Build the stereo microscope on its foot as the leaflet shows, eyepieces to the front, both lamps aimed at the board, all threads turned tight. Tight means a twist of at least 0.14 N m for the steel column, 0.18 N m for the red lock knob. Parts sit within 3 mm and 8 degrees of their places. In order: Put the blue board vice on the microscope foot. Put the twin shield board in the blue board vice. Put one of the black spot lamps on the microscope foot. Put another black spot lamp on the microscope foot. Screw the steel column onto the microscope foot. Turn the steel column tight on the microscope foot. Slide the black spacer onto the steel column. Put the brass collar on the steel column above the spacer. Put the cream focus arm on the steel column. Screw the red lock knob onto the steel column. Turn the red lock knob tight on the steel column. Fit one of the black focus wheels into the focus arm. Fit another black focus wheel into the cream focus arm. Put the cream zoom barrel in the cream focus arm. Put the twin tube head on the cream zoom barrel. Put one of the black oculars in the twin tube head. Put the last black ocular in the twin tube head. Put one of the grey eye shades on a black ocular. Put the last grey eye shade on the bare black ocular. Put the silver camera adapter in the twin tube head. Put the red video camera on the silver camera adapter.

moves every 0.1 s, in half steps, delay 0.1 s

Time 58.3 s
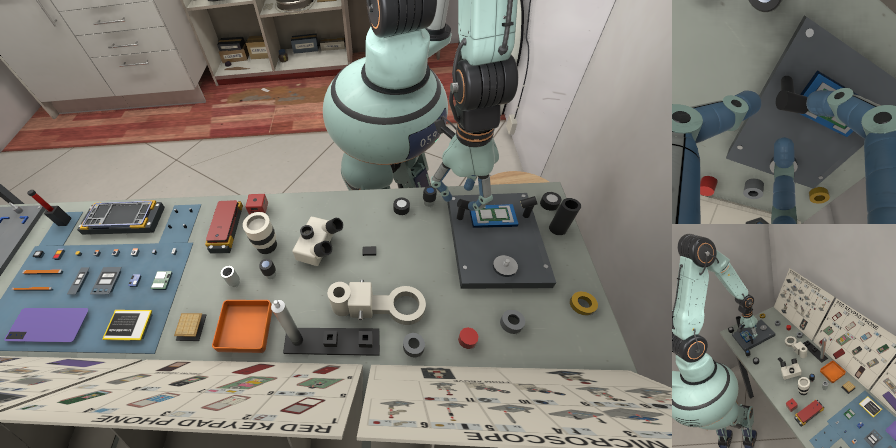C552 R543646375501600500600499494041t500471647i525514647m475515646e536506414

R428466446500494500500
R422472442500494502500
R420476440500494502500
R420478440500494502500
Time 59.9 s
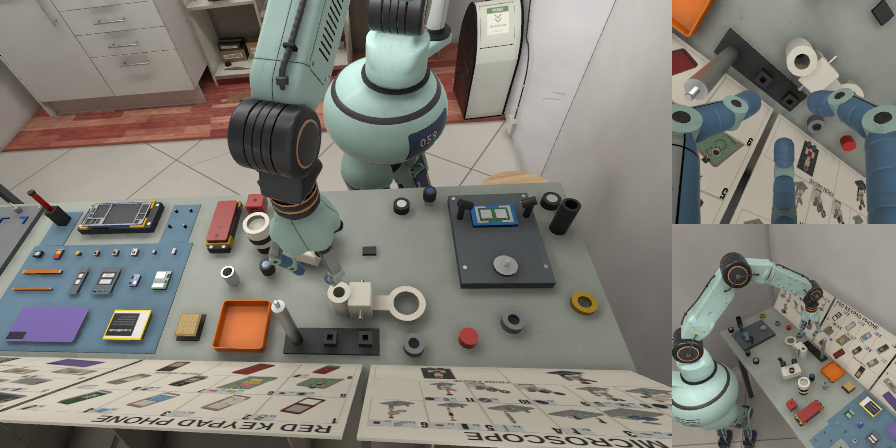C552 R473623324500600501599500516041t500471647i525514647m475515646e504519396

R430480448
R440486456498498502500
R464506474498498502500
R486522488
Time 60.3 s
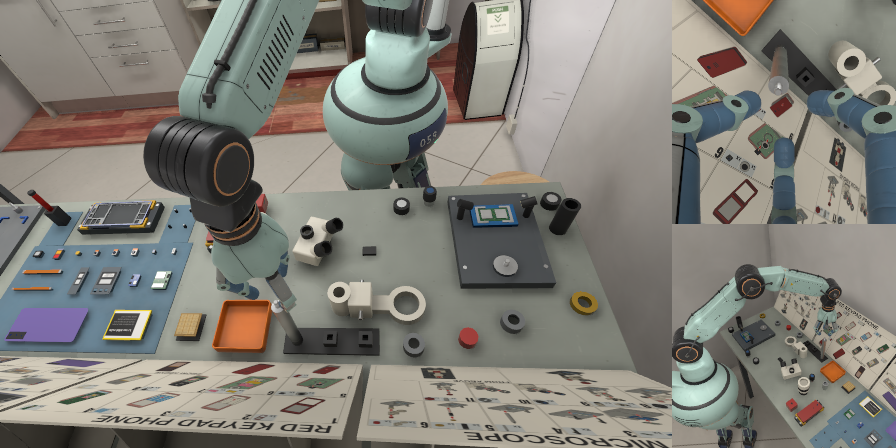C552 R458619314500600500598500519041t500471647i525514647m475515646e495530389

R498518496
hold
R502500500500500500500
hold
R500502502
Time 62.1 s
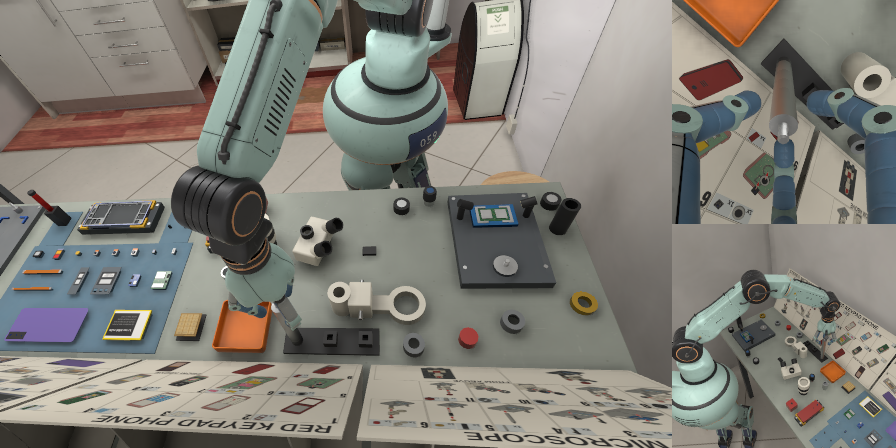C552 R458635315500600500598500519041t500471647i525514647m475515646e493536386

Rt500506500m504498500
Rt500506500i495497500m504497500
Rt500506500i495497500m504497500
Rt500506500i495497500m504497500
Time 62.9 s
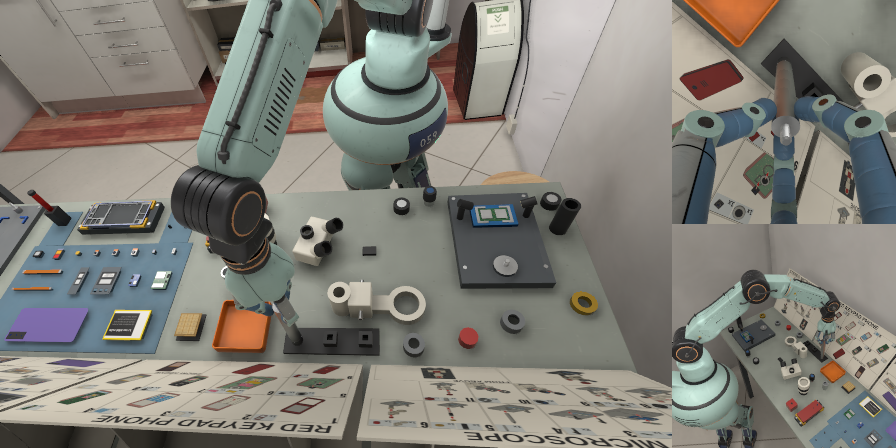C552 R458635315500600500598500519018t500485648i515509648m483510647e493536386

Rt500526483i469482475m531482477
Rt500534475i461477462m539478464
Rt500528481i466480471m534481472
Rt500523486i471483478m529483479
hold
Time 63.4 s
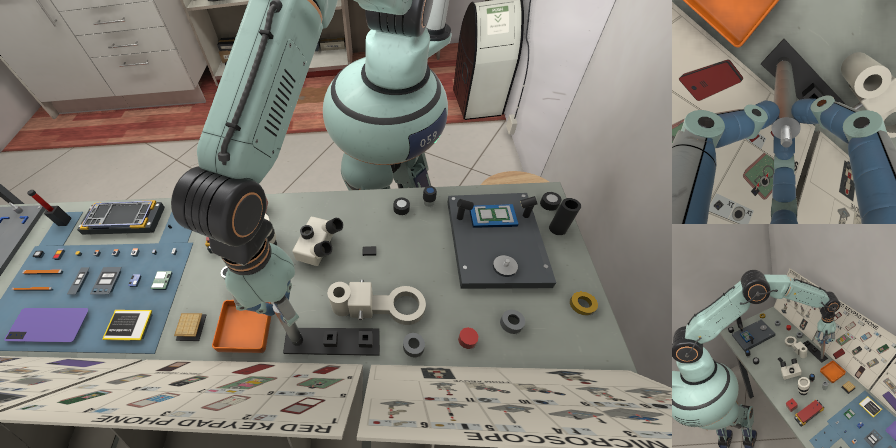C552 R458635315500600500598500519015t500487646i513508646m485509646e493536386

hold
hold
hold
R500496502
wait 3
R500476500
R500456500
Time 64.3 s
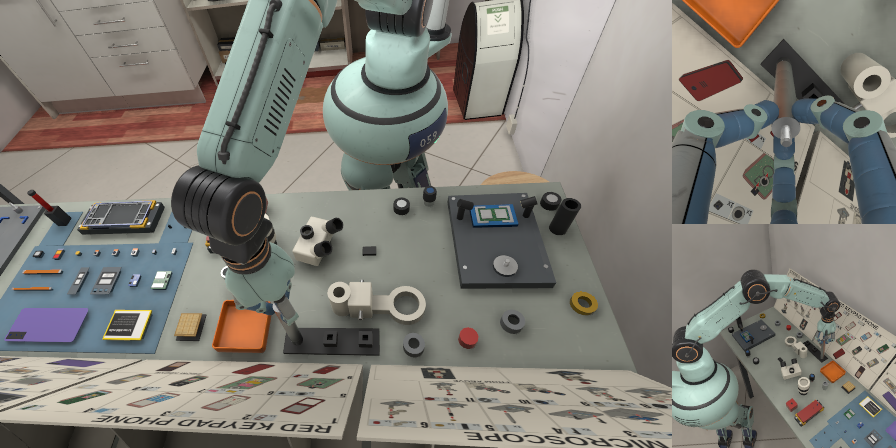C552 R458635315500600500598500519015t500487646i513508646m485509646e493536386

R506444502500498500500
R518442506502496500500t500526483i468481473m532481473
R548442512502488500500t500529480i465480469m535479469
R578446520500478500500t500532477i462478464m538478464
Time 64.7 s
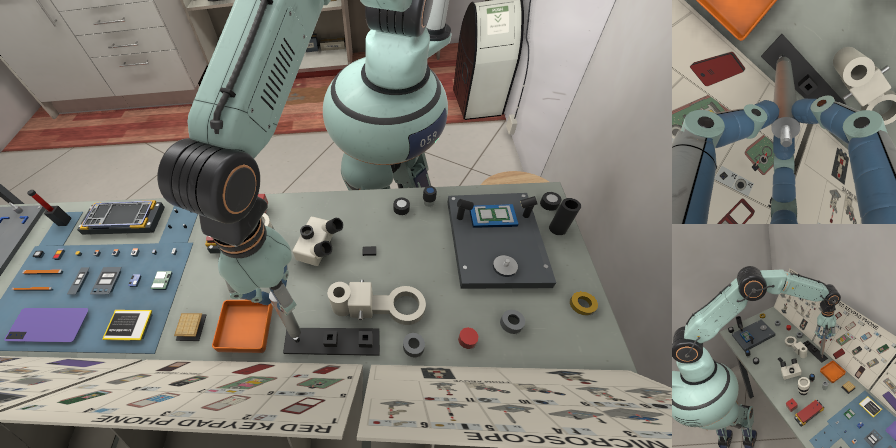C552 R459625315500600500598500521015t500487646i513508646m485509646e495531389

R598454526500470500500
R600466530500466500500t500531478m538478465
R604478532502462498500
R602486532502458498500
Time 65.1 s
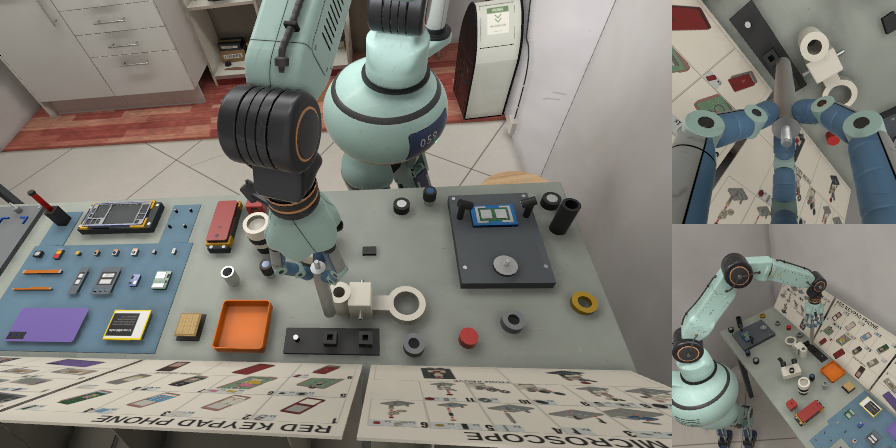C552 R479615320500600500591501541014t500487646i513508646m485509646e507519396

R604490532502456498500
R602494532502456498500
R604498534502456498500
R604500532500456498500
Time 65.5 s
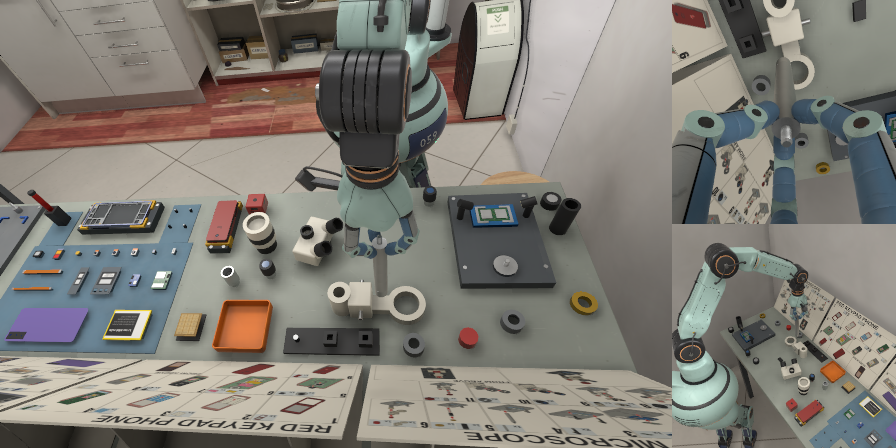C552 R502613327500600501573499568014t500487646i513508646m485509646e517512403

R606500532500454498500
R604500534500454498500
R604502534502456498500
R602504532502460498500
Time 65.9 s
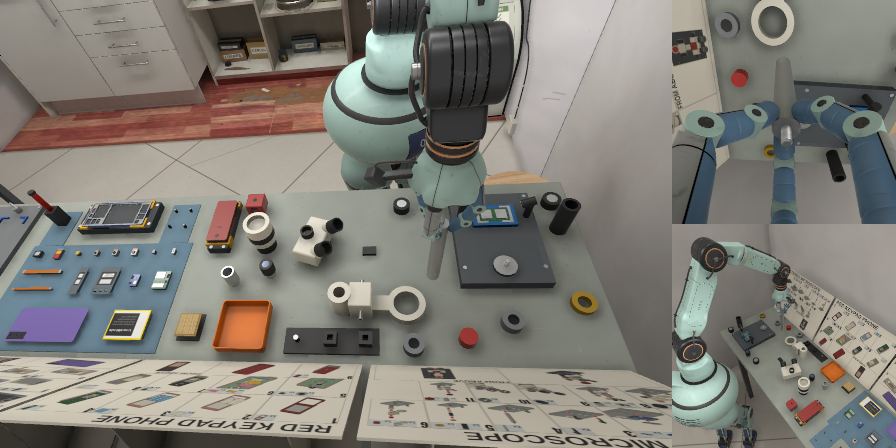C552 R525614334500600501546499589014t500487646i513508646m485509646e527508409

R604506532500462498500
R602508532500466498500
R594510530500472498500
R580516526500478498500
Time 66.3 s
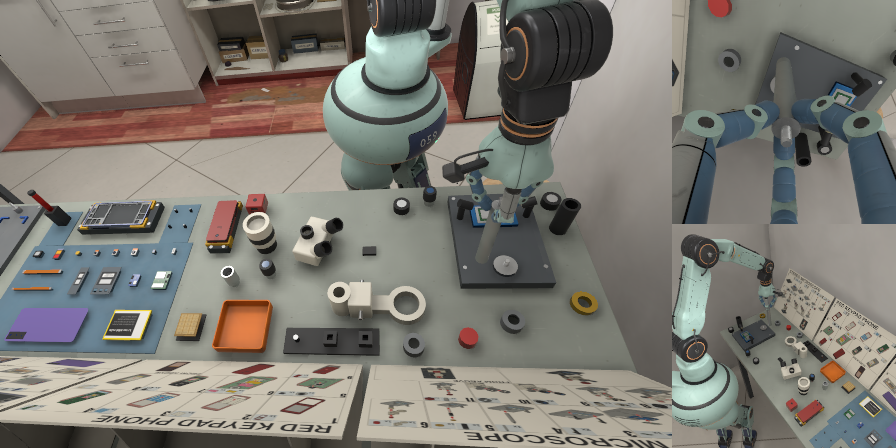C552 R548616341500600501518499598014t500487646i513508646m485509646e535507413

R550522516502486498500
R520526506
R502516500
R498504500
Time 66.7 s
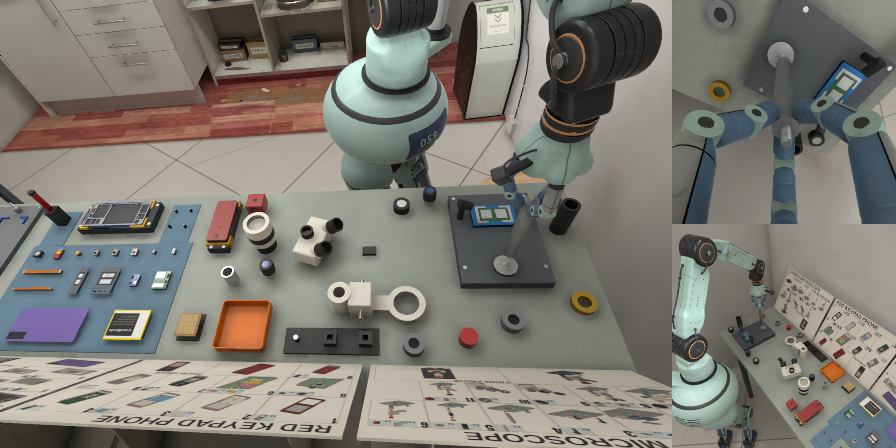C552 R560621344501600502506498600014t500487646i513508646m485509646e540508412

hold
hold
hold
hold
R500500500
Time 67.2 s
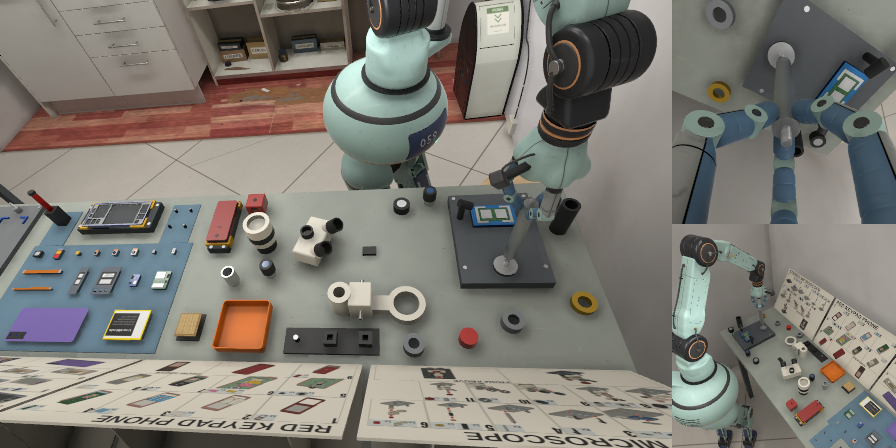C552 R560622344501600502507498600014t500487646i513508646m485509646e540508412

hold
R500498500
hold
Rm538477464
hold
R498502496
R498506492
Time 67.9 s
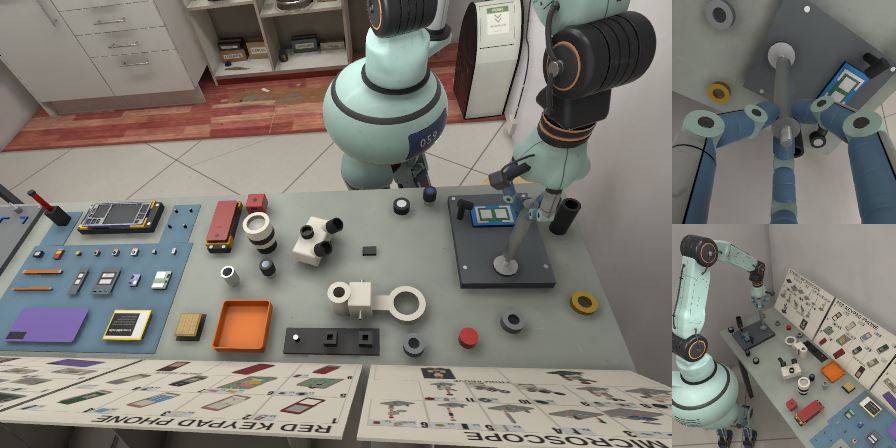C552 R559622344501600502507498600014t500487646i513508646m485509646e540508411

R498508494
R500506498
R500506500
R500508500
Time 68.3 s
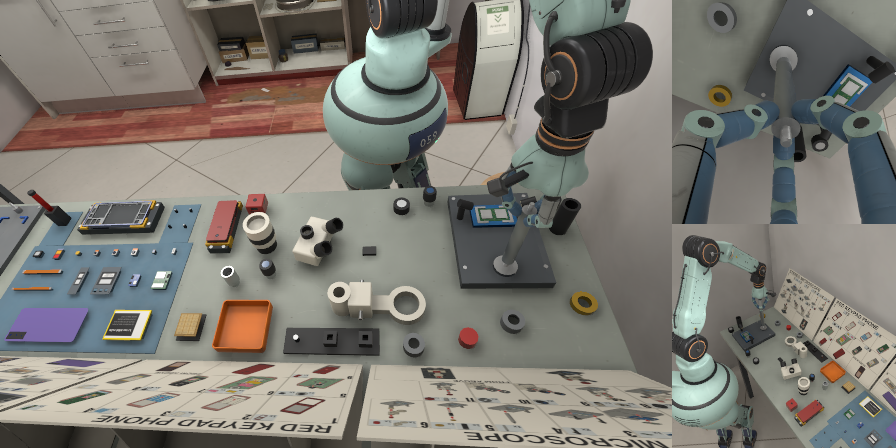C552 R559624343501600502507498600014t500487646i513508646m485509646e540510410

R500506500
R500504502
hold
hold
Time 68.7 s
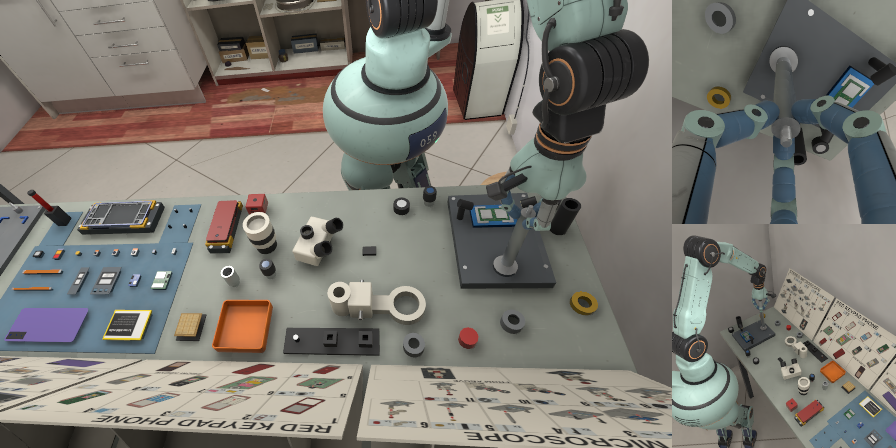C552 R559626343501600502507498600014t500487646i513508646m485509646e540510409

hold
R500502500
R500506500
R500504502
R500502502500506500500
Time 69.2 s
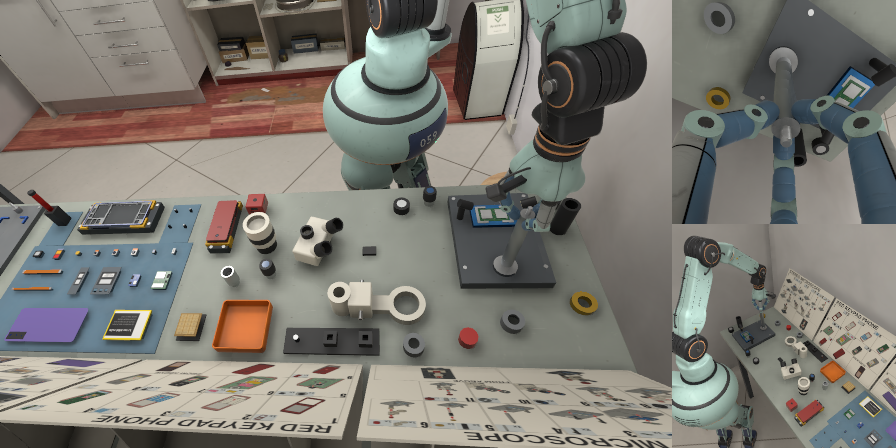C552 R559627343501600502507498600014t500487646i513508646m485509646e540511408

R500500500500532500500
R498498502500564500500
R498498502500590500500
R498498502500606500500
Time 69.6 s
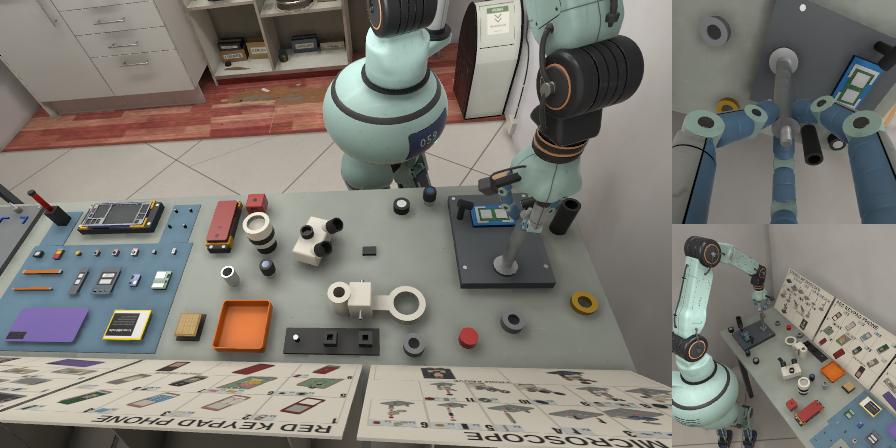C552 R559628344501600502532498595014t500487646i513508646m485509646e540510408

R498498502500612500500
R498498502500616500500
R500498502500614500500
R500498502500612500500
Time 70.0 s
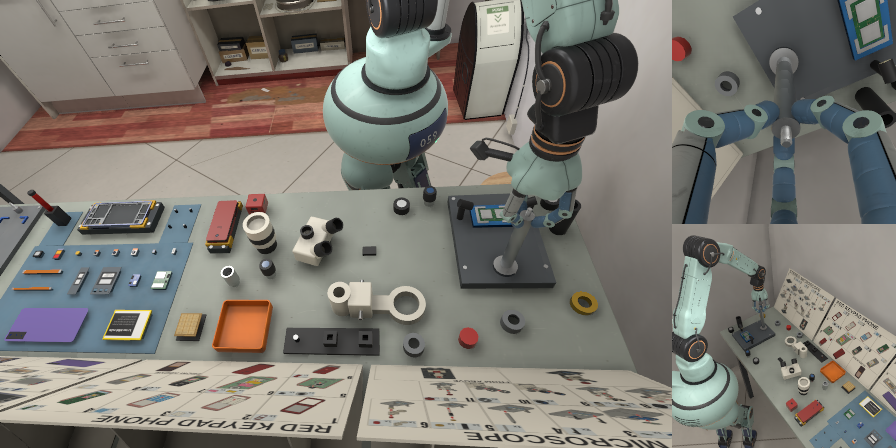C552 R559628344502600500592498540014t500487646i513508646m485509646e540510409

R500498502500614500500
R500498502500614500500
R500498500500614498500
R500498500500614498500
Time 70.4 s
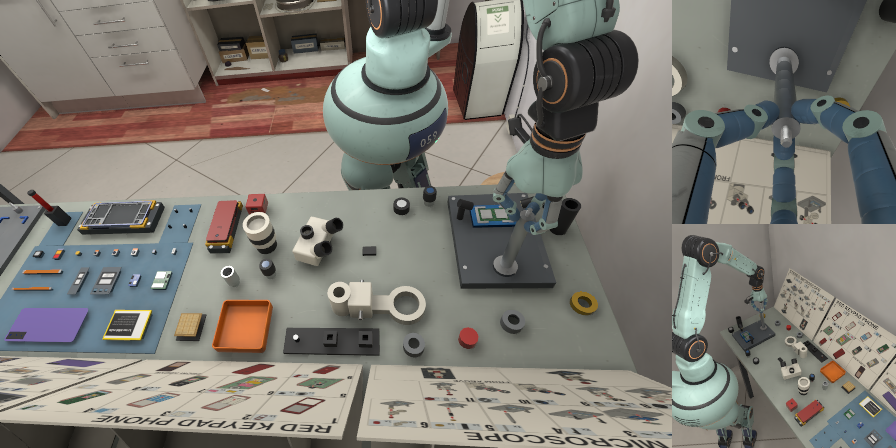C552 R559628345501600499590499456014t500487646i513508646m485509646e540509410

R500498500500614500500
R500498500500614500500t500530479i462479465m538477463
R500498500500614500500
R500498498500614500500
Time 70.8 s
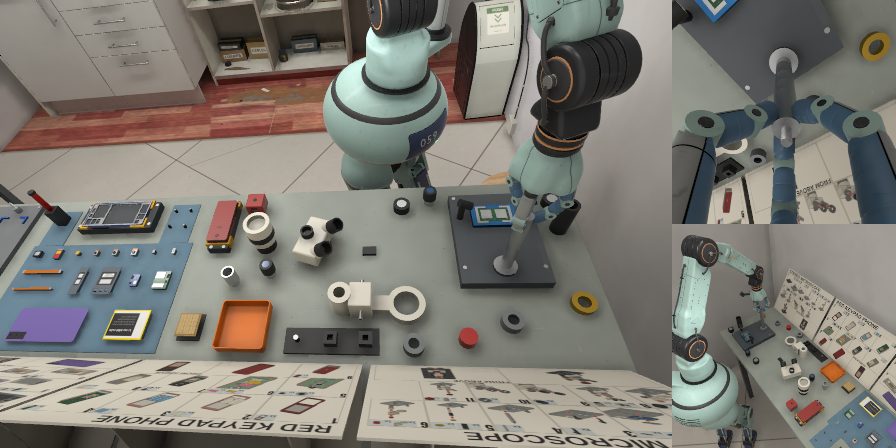C552 R560628345500600498525498403014t500487646i513508646m485509646e541509410

R500498498500614500500
R498498498500614500500
R498498498500614500500
R498498498500614500500
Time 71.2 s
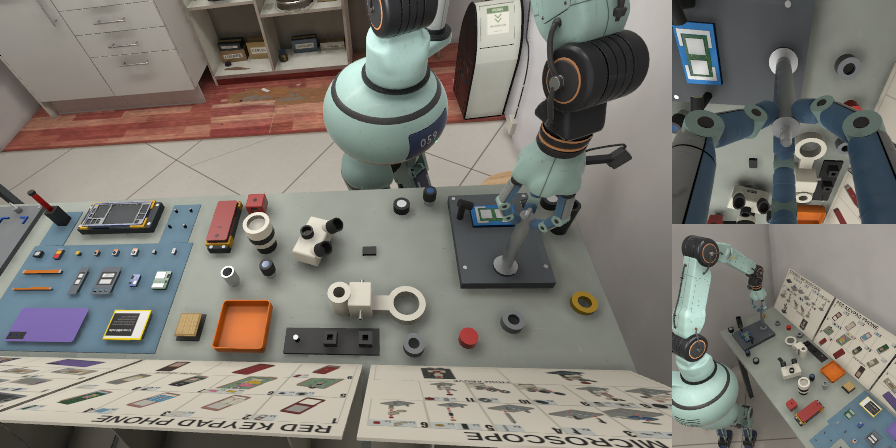C552 R560628344498600499442498419014t500487646i513507646m485509645e541510410

R498498498500614500500
R498498498500616500500
R496498500500616500500
R496498500500612500500
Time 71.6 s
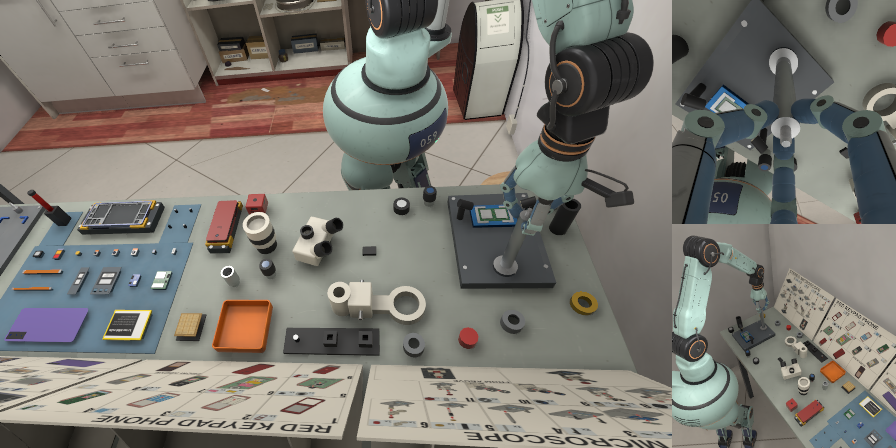C552 R560628344498600501400498492014t500487646i513508646m485509646e541511409

R496498500500614500500
R496498500500612500500
R496498500502596500500
R498498500502572500500
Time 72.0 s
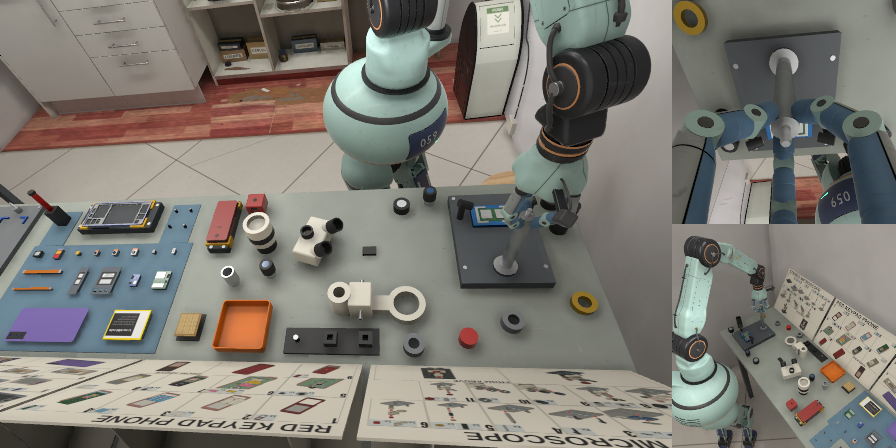C552 R560628343499600501428499570014t500487646i513508646m485509646e541511408

R498498500500542500500
hold
hold
R500500502t500524486i469483476m532481475
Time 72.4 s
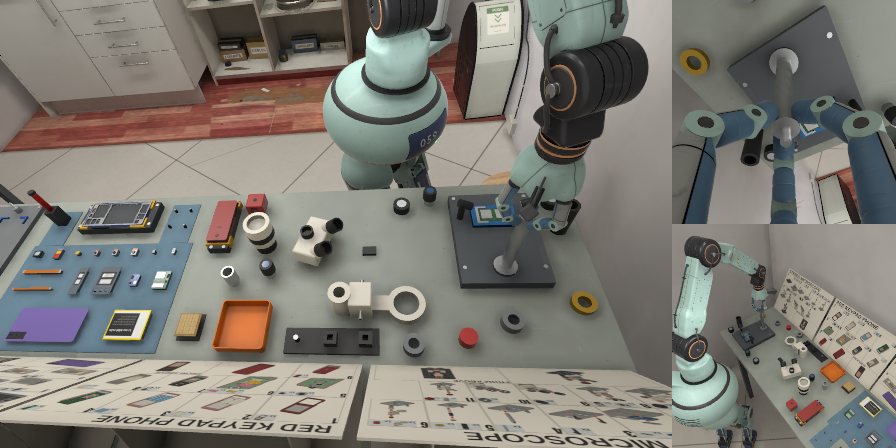C552 R560628343500600502456498590014t500487646i513508646m485509646e541511408

Rt500509496i488494494m512493494
Rt500499500i501500500m499500500
Rt500497500i502501500m498502500
Rt500496500i504502500m496502500
Rt500490500i508505500m492505500
Rt500489500i508505500m494504500
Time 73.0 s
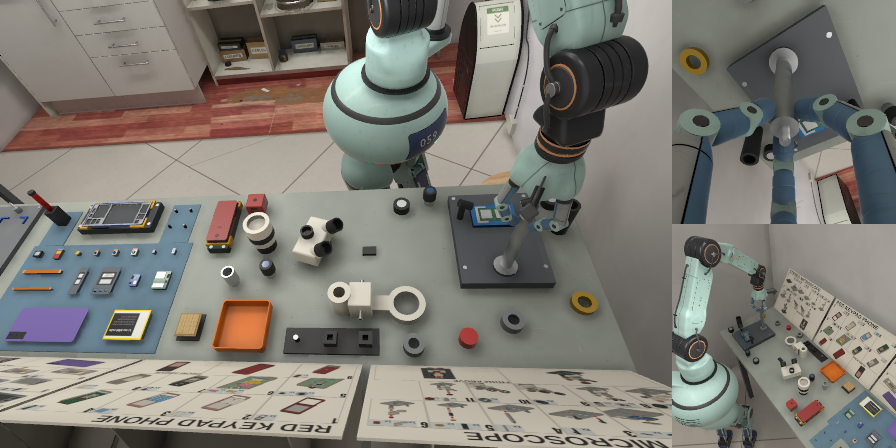C552 R560628344500600502456498590021t500483646i516509646m482510646e541511408

Rt500494500i505503500m498502500
hold
hold
hold
hold
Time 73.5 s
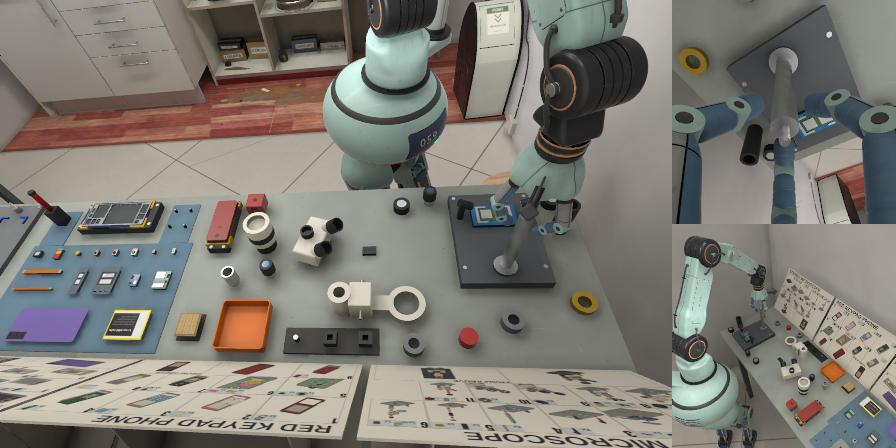C552 R560628344500600502456498590036t500474647i523513646m478513646e541511408

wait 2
R500500500500496500500
R500500500500470500500
R500500500500438502500
R502500500500414500500
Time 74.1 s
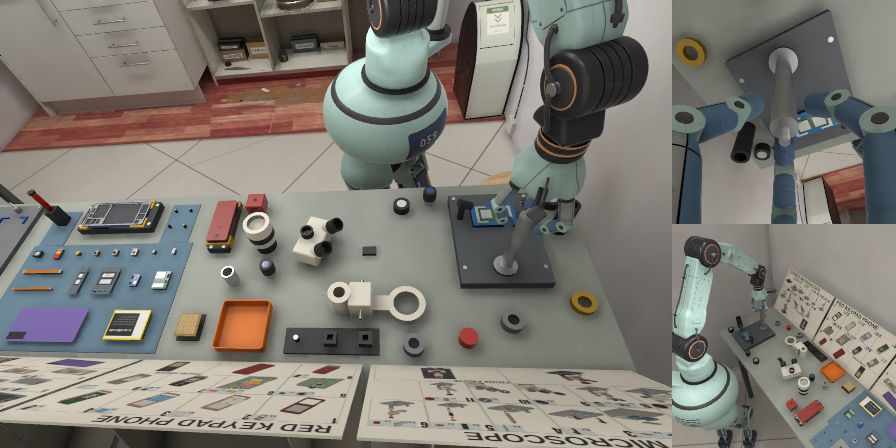C552 R560628344500600502442498582036t500474647i523513646m478513646e541511408

R502500500500398500500
R500500502500392500500
R500500502500392500500
R500500502500392500500
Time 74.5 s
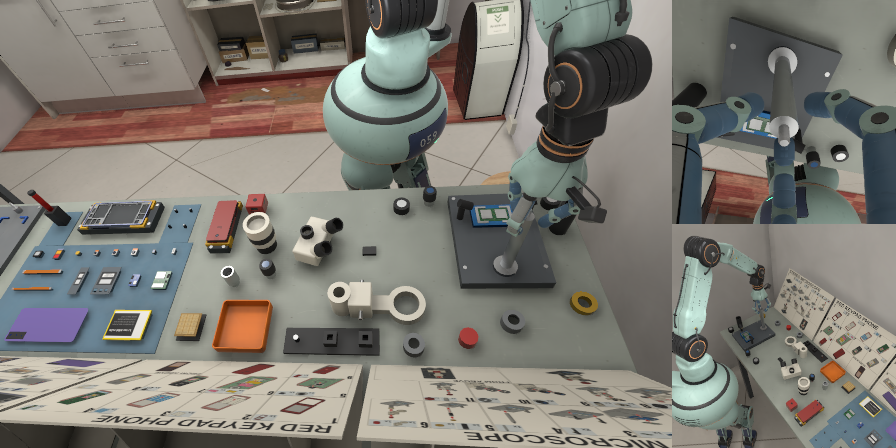C552 R560628344498600501402498518036t500474647i523513646m478513646e541511408

R500500502500392500500
R500500502500392498500
R500500502500390498500
R500500500500390500500
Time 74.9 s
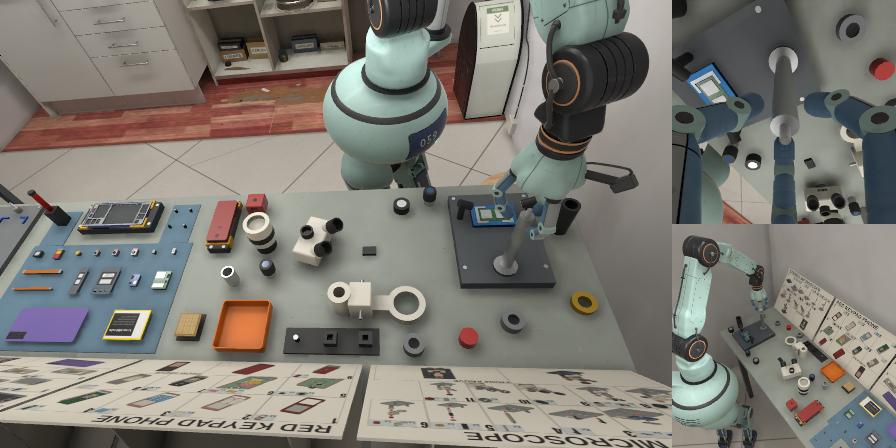C552 R560628344499600500420499441036t500474647i523513646m478513646e541510409

R500500500500392500500
R498500500500394500500
R498500500500390500500
R498500500502390500500
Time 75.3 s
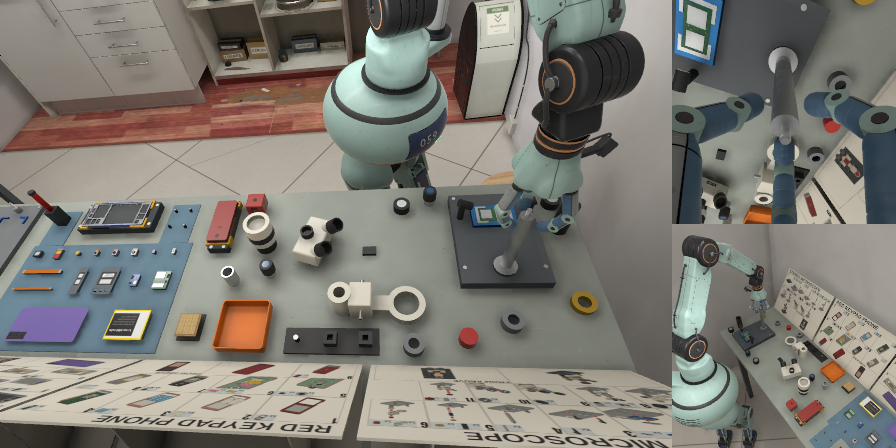C552 R560628344500600499489499401036t500474647i523513646m478513646e541510410

R498500500502392500500
R498500500500392500500
R500500500500390500500
R500500500500392502500
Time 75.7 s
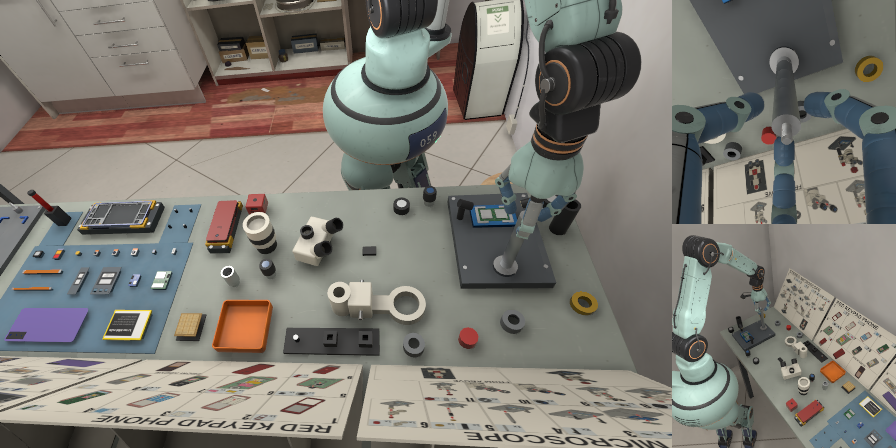C552 R559628344501600499566499425036t500474647i523513646m478513646e540510410

R500500500500392502500
R500500500500390500500
R500500498500392500500
R500500498500392500500
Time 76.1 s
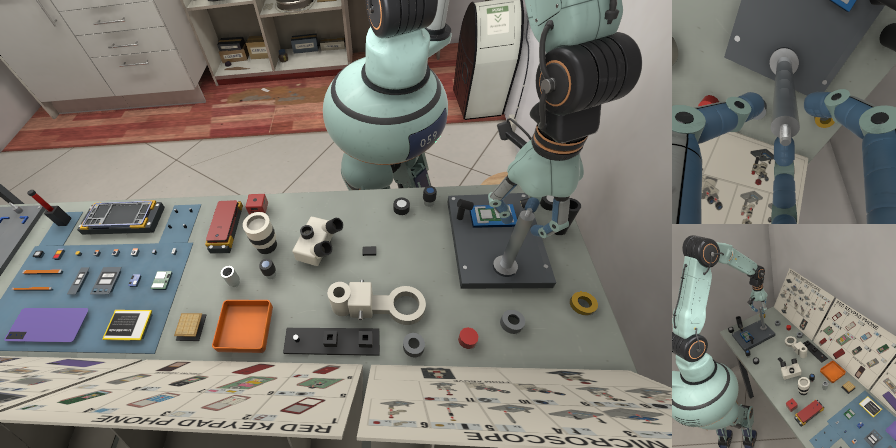C552 R559628344501600500600499498036t500474647i523513646m478513646e540510409

R500500500500392502500
R500500500500392502500
R500500500500390500500
R500500500500392500500
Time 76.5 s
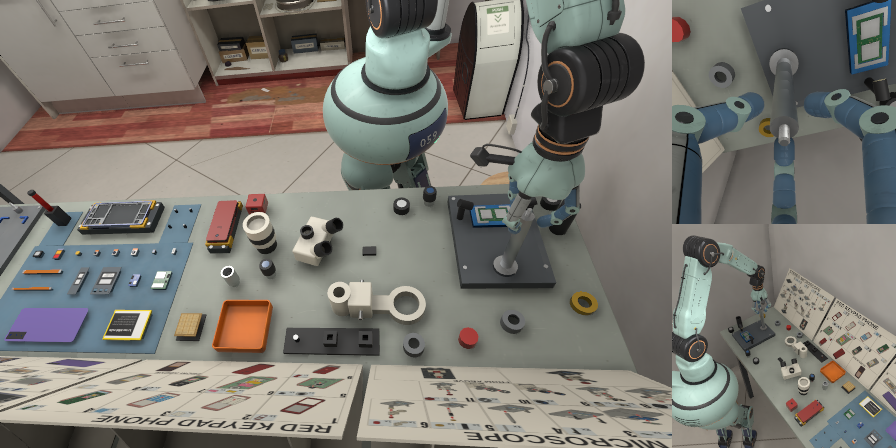C552 R559628344500600501569500572036t500474647i523513646m478513646e541510409

R500500500498396500500
R502500500498410500500
R500500500500432500500
R500500500500462500500
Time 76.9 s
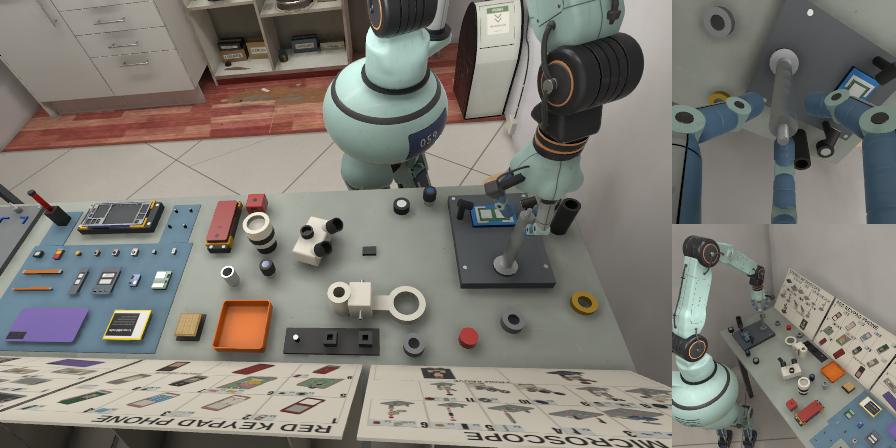C552 R559628344500600500504500600036t500474647i523513646m478513646e541510409

R500500500500488500500
R500500500
hold
Rt500505500i496498500m503498500
hold
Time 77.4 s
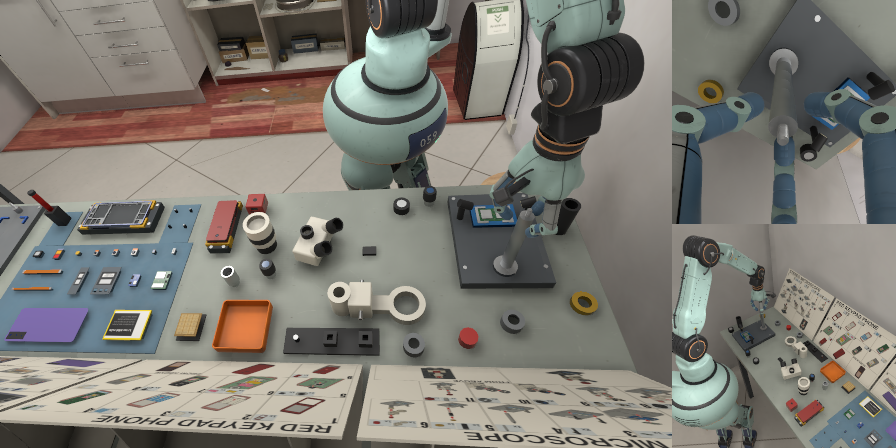C552 R559628344500600500493500600036t500474647i523513646m478513646e541510409

Rt500505500i496498500m503498500
Rt500505500i496498500m503498500
Rt500505500i496498500m503498500
Rt500505500i496498500m503498500
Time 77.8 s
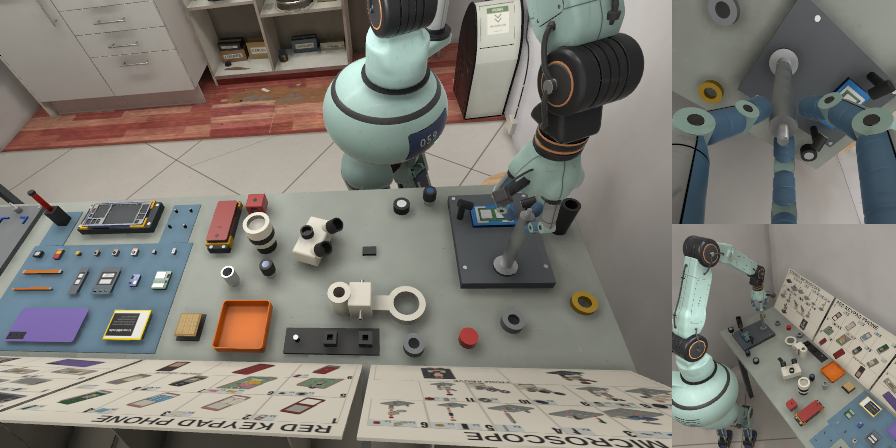C552 R559628344500600500493500600024t500481647i518510646m481511646e541510409

Rt500500499i496498500m503498500
Rt500499499i496498500m503498500
Rt500499500i498499500m499500500
Rt500514494i485491491m515492492
Rt500527485i471483477m530483478
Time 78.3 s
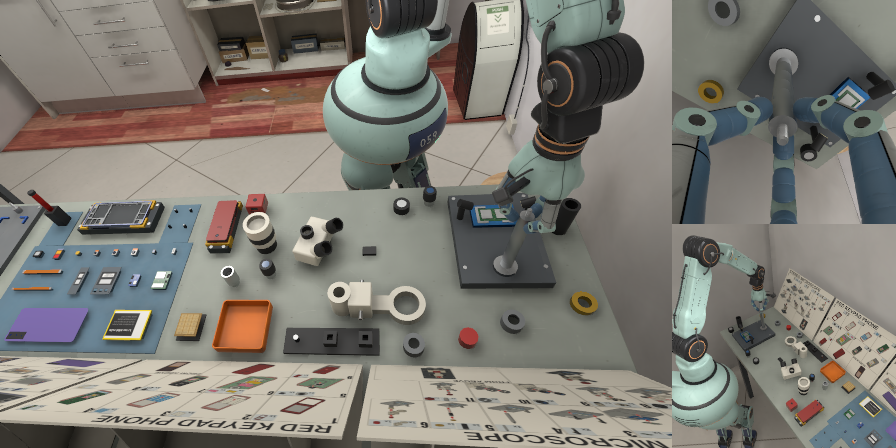C552 R559628344500600500493500600019t500482646i514508647m484509646e541510409

Rt500528483i469482473m532482475
Rt500524486i472484478m528484479
Rm528483479
Rt500524486i471483477m529483478
Rt500525485i470483476m529482477
Ri470483475m530482476
Rt500526484i469483475
R500498500500506500500t500527483i468482473m531481474
R500498500500532500500m532481474
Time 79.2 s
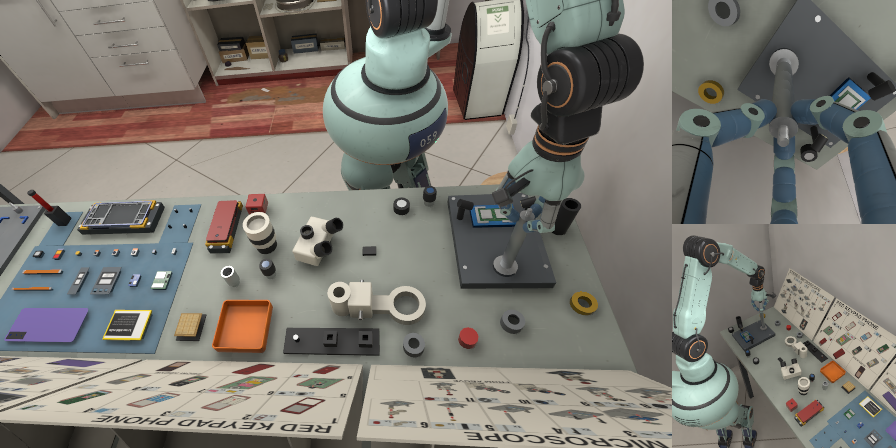C552 R559628344500600500493500600015t500485646i513507645m486509645e541510409

R500498502500560500500t500528482i467481472m533480473
R500498502500584500500i467481471m533480472
R500498500500602500500t500530480i465480468m535479469
R500498500500608500500t500531478i463479465m536478466
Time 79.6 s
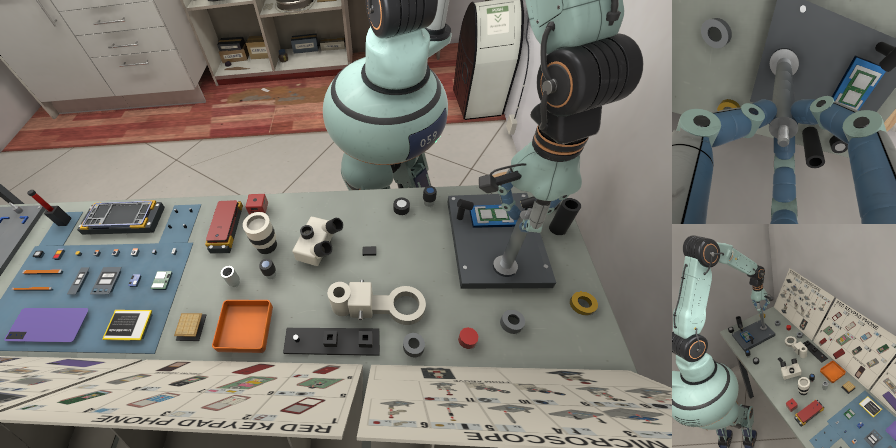C552 R559628344500600500534500594015t500485645i513507645m486509645e541510409

R500498500500608500500
R500498500500608500500
R500498500500608500500
R500498498500608500500
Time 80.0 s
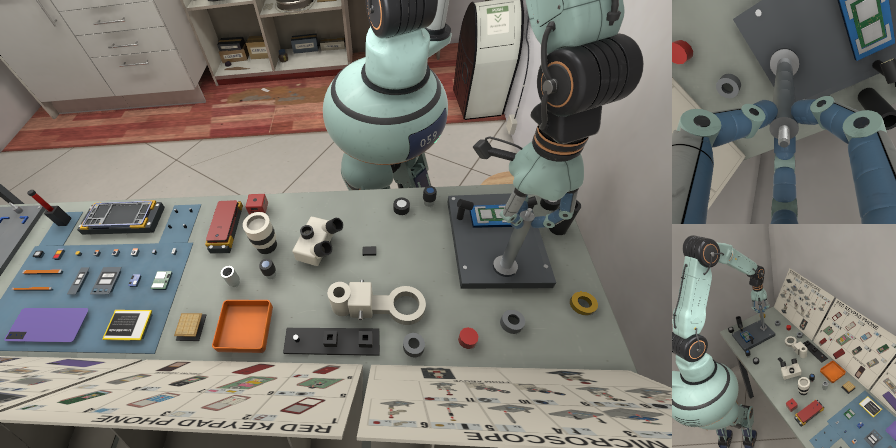C552 R559628344500600500592500539014t500486645i513508645m486509645e541510409

R500498498500608500500
R500498498500610498500
R500498498500610498500
R498498498500610500500
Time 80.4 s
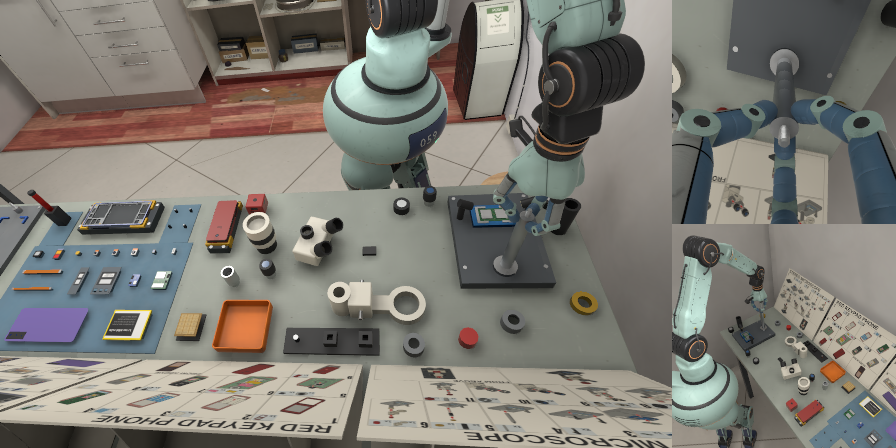C552 R560628344500600500591500459014t500486645i513508645m486509645e541510409

R498498498500608500500
R498498498500608500500
R498498498500610500500i463480466
R496498498500608500500
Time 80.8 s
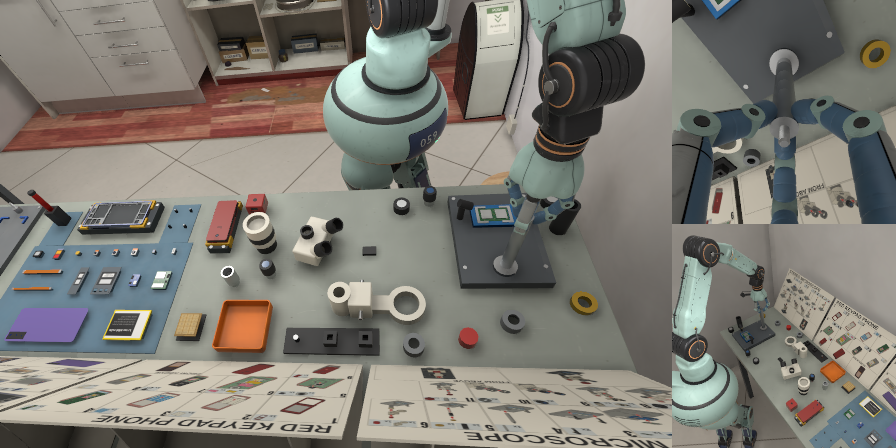C552 R560628344500600500531500405014t500486645i513507645m486509645e541510409

R496498498500608500500
R496498498500608500500
R496498500500610500500
R496498500500608500500
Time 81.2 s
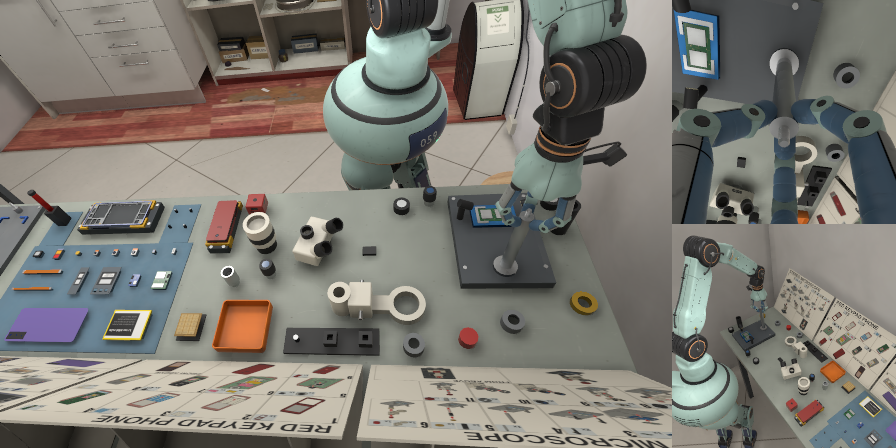C552 R560628344500600501452500412014t500485645i513507645m486509645e541510409

R496498500500610500500
R496498502500608500500
R496498502500608500500
R496498502500610500500
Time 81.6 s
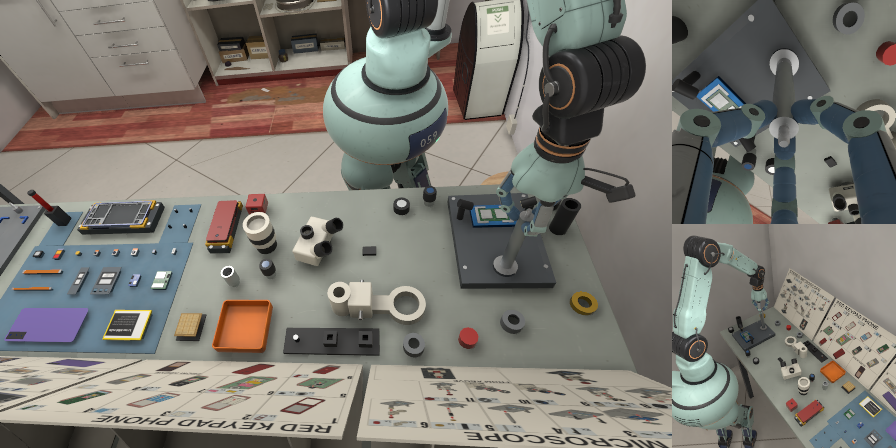C552 R560628344500600500403500475014t500485645i513508645m486509645e541510409

R496498502500610500500
R498498502500606500500i462481466
R498498502500604500500
R498498502500590500500
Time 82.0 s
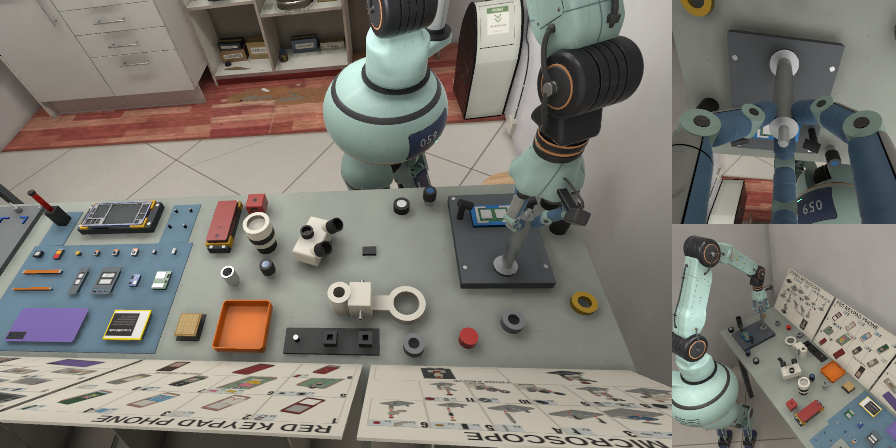C552 R560629344500600500416500554014t500486645i512508645m486509645e541510409

R498498502500568500500
R498498502500540500500
hold
R500498502
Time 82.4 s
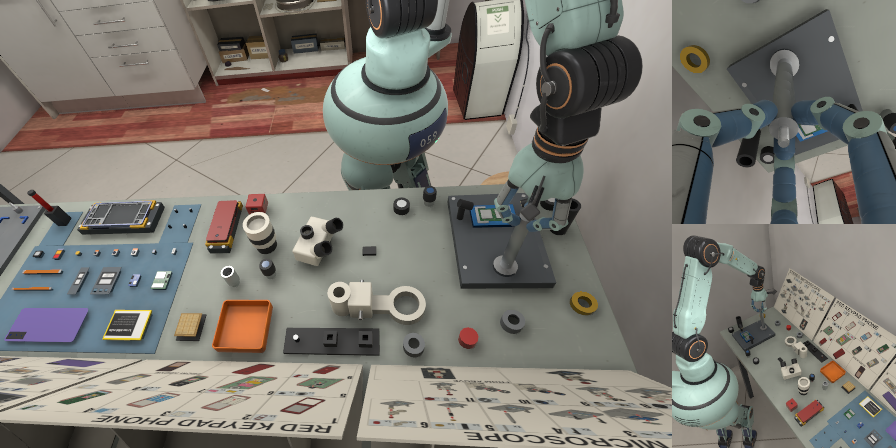C552 R559629344500600500454500589014t500486645i512508645m486509645e541510409

hold
Rt500524485i470484477m530482477
Rt500509496i488494494m511493494
Rt500499500i501500500m499500500
Rt500497500i502502500m498501500
Rt500496500i504502500m496502500
Rt500492500i508505500m493504500
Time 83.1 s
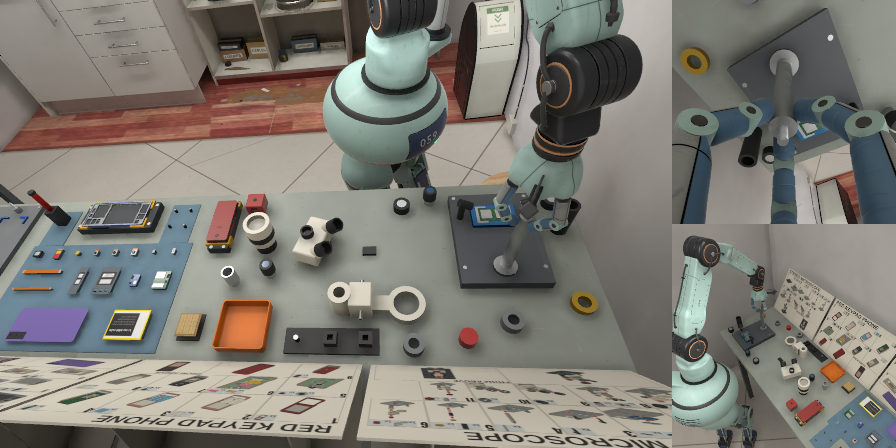C552 R559628344500600500454500589019t500482646i514509646m483509646e541510409

Rt500492500
Rt500495501i505502501m497502501
hold
hold
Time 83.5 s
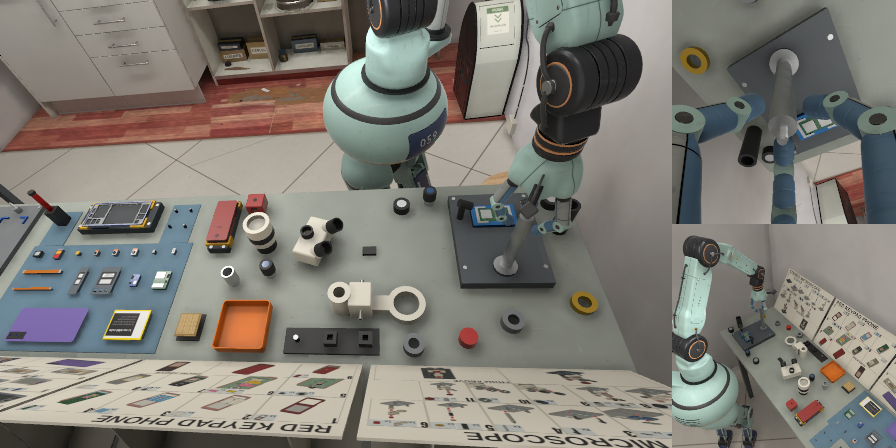C552 R559628344500600500454500589036t500474647i522513647m477513647e541510409

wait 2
R500500500500496500500
R500500500500470500500
R500500500500438502500
R500500500500414502500
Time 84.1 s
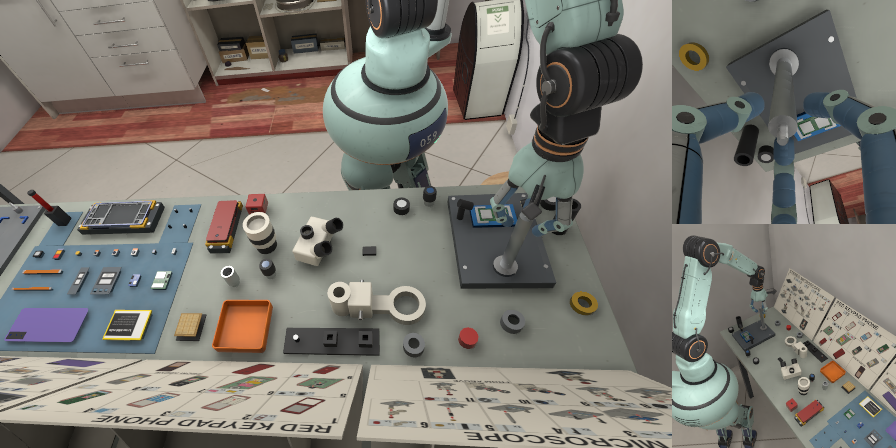C552 R559628344500600500446500584035t500474647i522513647m478513647e541510409

R500500500500400500500
R500500500500394500500
R500500500500394500500
R500500500500390500500
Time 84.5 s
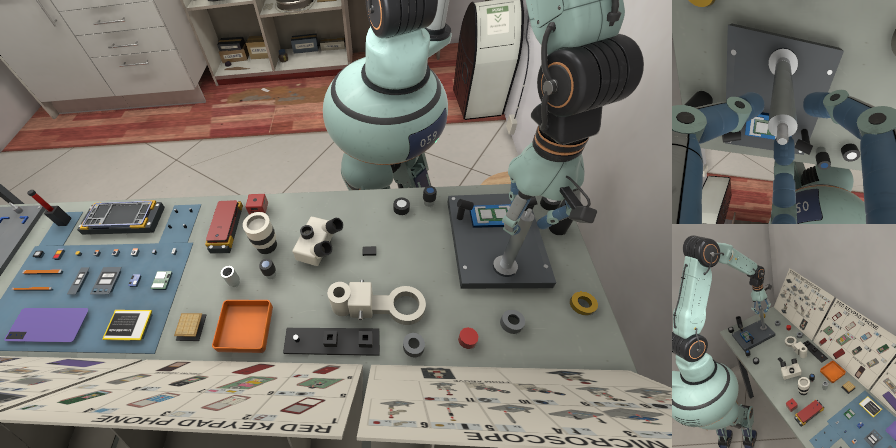C552 R559628344500600500404500528035t500474647i522513647m478513647e541510409

R500500500500392500500
R500500500500392500500
R500500500500390500500
R500500500500392500500
